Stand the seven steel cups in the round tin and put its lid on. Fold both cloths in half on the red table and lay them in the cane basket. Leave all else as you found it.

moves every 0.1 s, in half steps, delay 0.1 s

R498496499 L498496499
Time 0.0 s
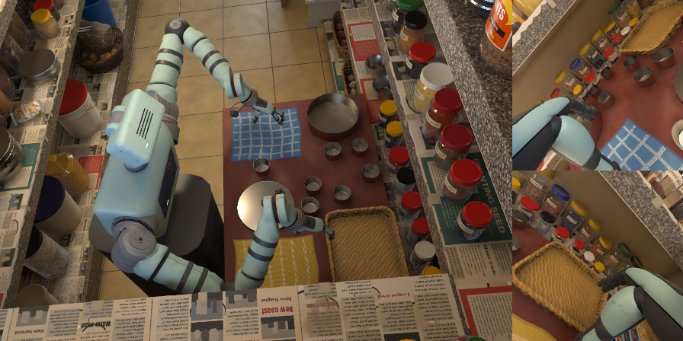C558 R508809380500600500599500489081t513490603i518589604m503590605e448809334 L474822496500600500401500510080t513510603i518411604m503410605e402759551

Lm500501500
Li498500500m500516499
Li497500500m500537488
Li496500500m501548468
Li497500500m502537463
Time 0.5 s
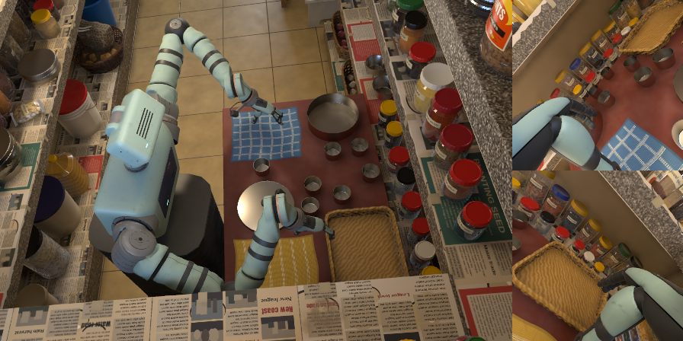C558 R508809380500600500599500489081t513490603i518589604m503590605e448808334 L474822496500600500401500510074t513510603i516411604m503436600e402759551

Li498500500m502518472
Lm501505487
Lm500502494
Li500501500m500500495
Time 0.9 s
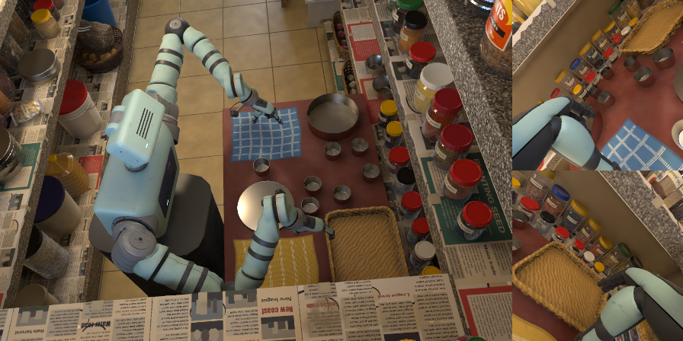C558 R508809380500600500599500489081t513490603i518589604m503590605e448808334 L474822496500600500401500510060t513511603i513411604m505464566e402759551

L500502494500506500500t500498501
L504510491500514500500t500492502i500508502
L506516484500524500500t500498501i500503501
L505520478500530500500t500497501
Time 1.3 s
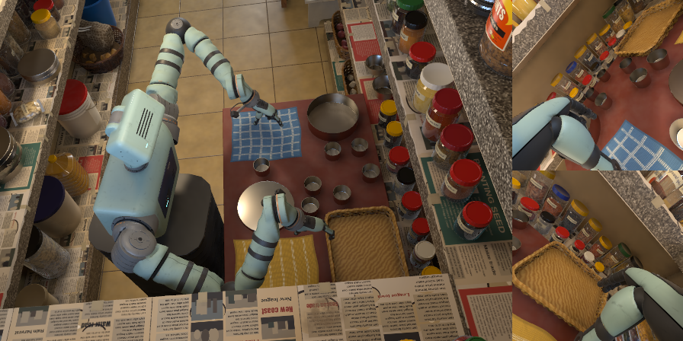C558 R508809380500600500599500489081t513490603i518589604m503590605e448808334 L475824495500600500402500518055t513507604i513415605m505463562e403758551

L499524473500534498500
L493526471500534498500
L488524470500534500500
L484524469500534500500
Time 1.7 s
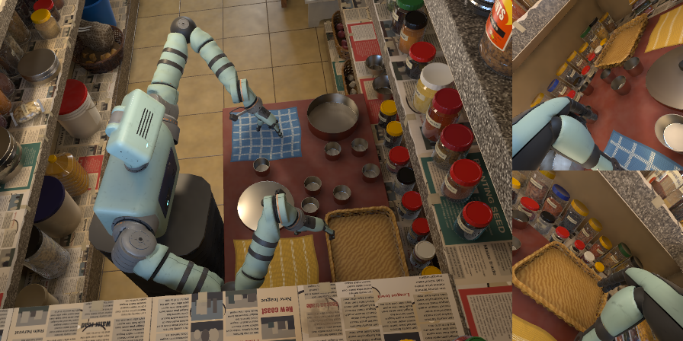C558 R508809380500600500599500489081t513490603i518589604m503590605e448808334 L475830489500600500409500542053t513506605i513415605m505463562e408756549

L479524466500534500500
L476524465500534500500e534482481
L476524465500534500500e541476475
L476524465500534500500e546476470
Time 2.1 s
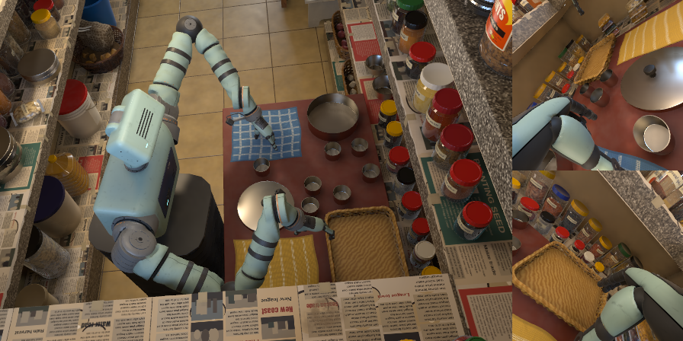C558 R508809380500600500599500489081t513490603i518589604m503590605e448808334 L471836482500600500423500564053t513506605i513415605m505463562e414754546

L475528465500534500500e549480467
L475534465500534500500
L480540472498526500500
L487542481498516500500
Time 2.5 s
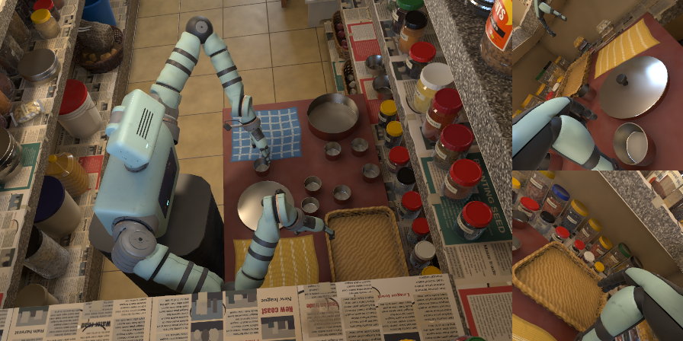C558 R508809379500600500599500489081t513490603i518589604m503590605e448808334 L466844475501600501442500581053t513506605i513415605m505463562e424750540

L492532492500508500500
L495512497
hold
hold
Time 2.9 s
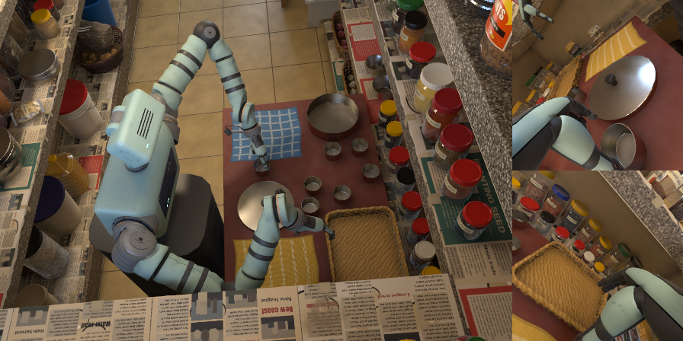C558 R508809380500600500599500489081t513490603i518589604m503590605e448808334 L465850473500600500446500584053t513506605i513415605m505463562e429754539

hold
hold
R498498499
L498494499
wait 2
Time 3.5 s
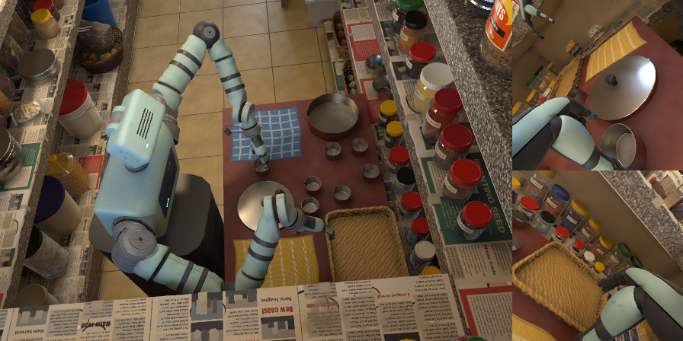C558 R508809380500600500599500489081t513490603i518589604m503590605e448808334 L465849473500600500446500584053t513506605i513415605m505463562e428754539

hold
Le510490489
Le517480479
Le519478477
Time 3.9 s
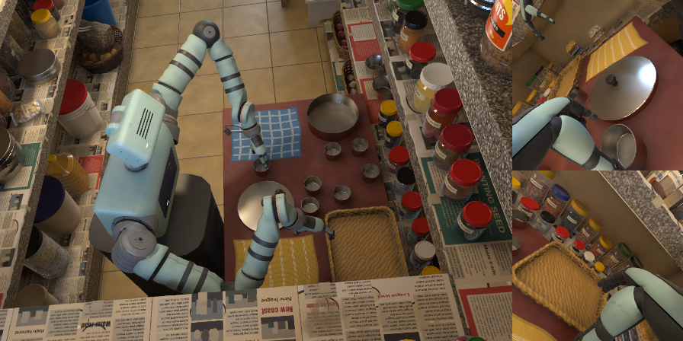C558 R508809380500600500599500489081t513490603i518589604m503590605e448808334 L465849473500600500446500584053t513506605i513415605m505463562e429753538

Le515480480
Le515484480
Le512484482
Le512486482
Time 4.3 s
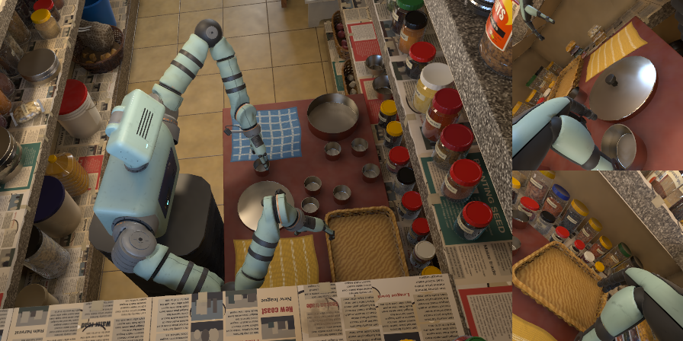C558 R508809379500600500599500489081t513490603i518589604m503590605e448808334 L465849473500600500446500584053t513506605i513415605m505463562e432749534

Le513486480
Le513484480
Le513486480
Le514484476
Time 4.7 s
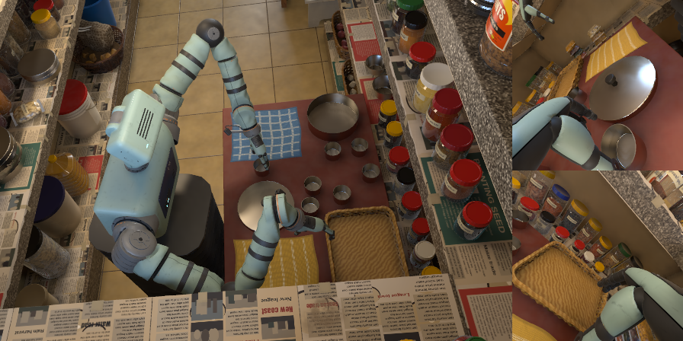C558 R508809379500600500599500489081t513490603i518589604m503590605e448808334 L465849473500600500446500584053t513506605i513415605m505463562e434745530

hold
hold
hold
L498500500
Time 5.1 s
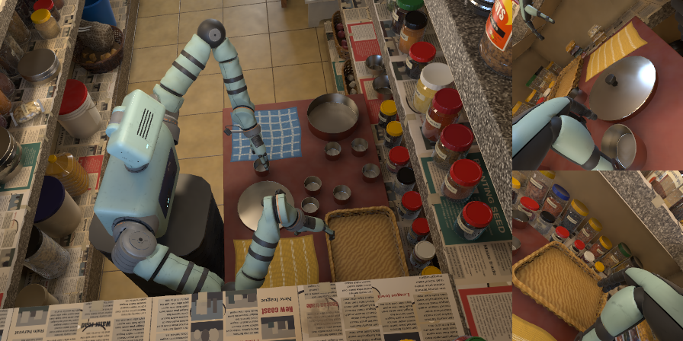C558 R508809379500600500599500489081t513490603i518589604m503590605e448809334 L465849473500600500446500584053t513506605i513415605m505463562e436743527

L498518500e518514491
L498536499e530528488
L498540499
L498534500
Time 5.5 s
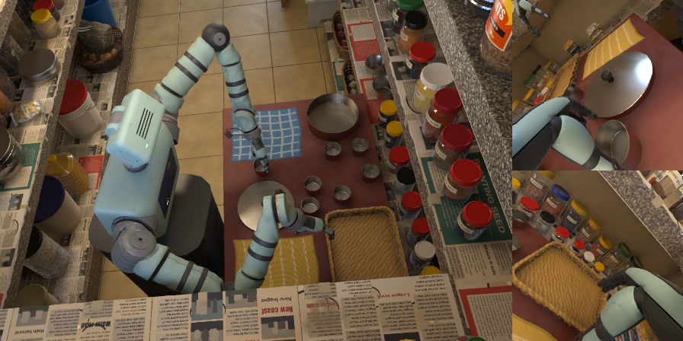C558 R508809379500600500599500489081t513490603i518589604m503590605e448808334 L465855473500600500446500584053t513506605i513415605m505463562e439746526

L498520500500500500500
L496504499
hold
hold
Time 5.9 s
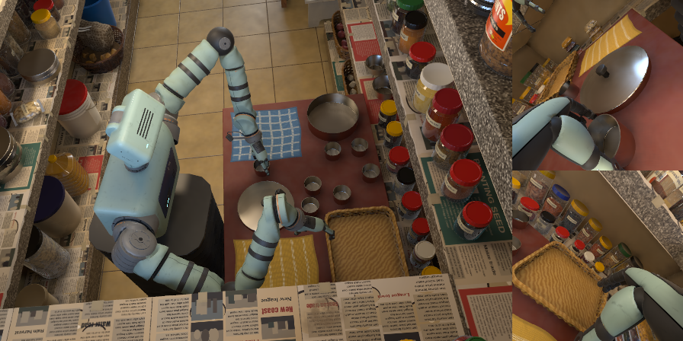C558 R508809380500600500599500489081t513490603i518589604m503590605e448808334 L465859473500600500446500584053t513506605i513415605m505463562e441751526

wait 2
Lt500495500i500506500
Lt500490500i500512500
Lt500489500i500512500
Lt500491500i500510500
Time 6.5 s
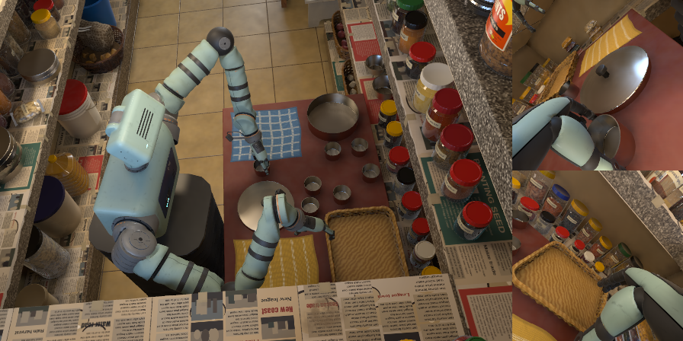C558 R508809379500600500599500489081t513490603i518589604m503590605e448808334 L465859473500600500446500584046t513501605i513421606m505463562e441751526

Lt500492499
Lt500499500i500504500
Lt500495500i500508500m500500498
Lt500491501i500512500m500500497
